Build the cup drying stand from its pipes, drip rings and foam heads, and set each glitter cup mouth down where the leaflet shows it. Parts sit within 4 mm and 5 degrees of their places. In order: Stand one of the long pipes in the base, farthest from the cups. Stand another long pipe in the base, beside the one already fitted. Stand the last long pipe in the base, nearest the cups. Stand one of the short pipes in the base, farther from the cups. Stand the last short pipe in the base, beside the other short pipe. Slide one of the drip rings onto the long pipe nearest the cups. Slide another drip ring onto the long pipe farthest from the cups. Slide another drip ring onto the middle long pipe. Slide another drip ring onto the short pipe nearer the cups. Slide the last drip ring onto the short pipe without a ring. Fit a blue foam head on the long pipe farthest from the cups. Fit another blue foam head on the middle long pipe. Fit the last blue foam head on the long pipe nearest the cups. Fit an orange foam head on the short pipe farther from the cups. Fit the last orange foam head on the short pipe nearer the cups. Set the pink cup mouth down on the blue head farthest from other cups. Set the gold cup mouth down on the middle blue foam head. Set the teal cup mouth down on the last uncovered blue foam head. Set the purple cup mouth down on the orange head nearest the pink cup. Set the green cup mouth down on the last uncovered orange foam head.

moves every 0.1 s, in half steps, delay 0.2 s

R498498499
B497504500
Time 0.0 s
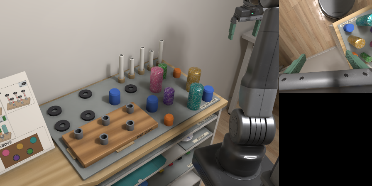C538 R617643529500600500405500469110e599562441

R500500497 B490515500
B481528500
B473538500
R497496495 B470542501
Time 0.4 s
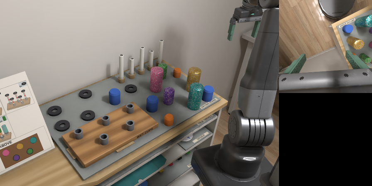C538 R613643524500600500405500469110e595562435

B473540501
B479531500
B488518500
hold
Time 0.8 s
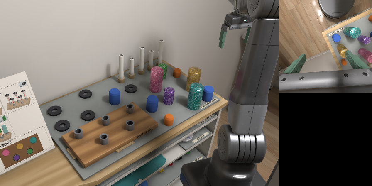C538 R600643507500600500405500469110e582562420

hold
hold
hold
hold
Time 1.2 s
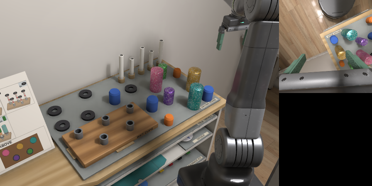C538 R599643507500600500405500469110e581562418

hold
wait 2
R498490499e500492500
R498476499e500476500
R500460497e500462500
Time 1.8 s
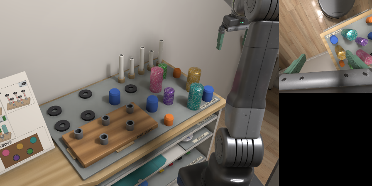C538 R599642506500600500405500469110e581562418

R500450497e501456498
R501446498e501456498
R500450500e500458500
R498456499e500458500
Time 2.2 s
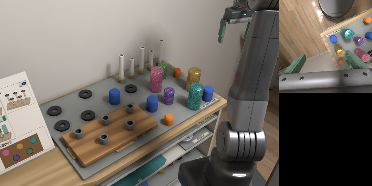C538 R599632506500600500405500469110e581553418

R498458499e500458500
R500458497e500458500
R500460497e500458500
R500466497e500458503
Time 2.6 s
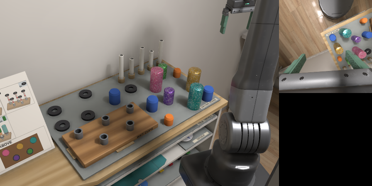C538 R599623506500600500405500469110e581544418

R498478499e500466503
hold
hold
hold
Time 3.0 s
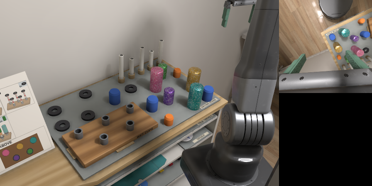C538 R599618506500600500405500469110e581537418

hold
hold
R484506507500498500460
R463518516500496500460
R439532527500492500460
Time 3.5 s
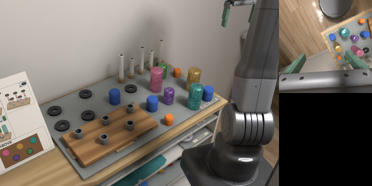C538 R599618507500600500405500469110e581538419

R424538536500490500460
R414544541500490500460
R412546541502490501471
R410546540502490501500
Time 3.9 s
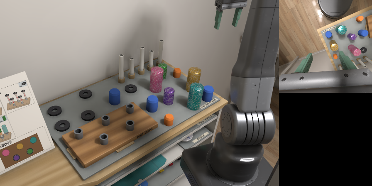C538 R585625513500600499407500463070e577540427

R412546541502490501500
R410546543500488500500
R412546541500488500500
R412546541502490501500
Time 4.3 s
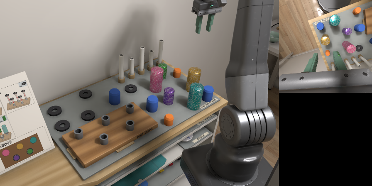C538 R566636523500600500410500456041e570545438

R412546541502490501500
R412544541502488501500
R412544541502488501500
R412546541502490501500
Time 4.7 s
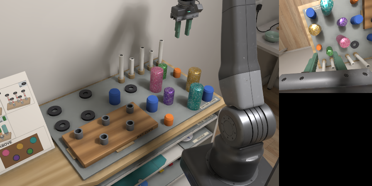C538 R547646532501600499414500449041e560552449

R413546539502490501500
R416544539502490501500
R421540536502490501500
R437534529502492501500
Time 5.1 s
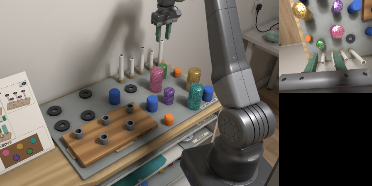C538 R528656541500600500418500442041e549563460

R455524520502494501500
R477510509
hold
R503498500
